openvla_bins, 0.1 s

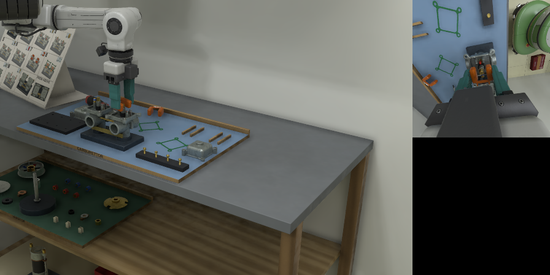R -239 -102 1655, -3 92 39, -54 32 -78, 48. Base. Camera 705, 2 -92 -39

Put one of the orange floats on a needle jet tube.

128 122 125 128 123 126 122 128 128 128
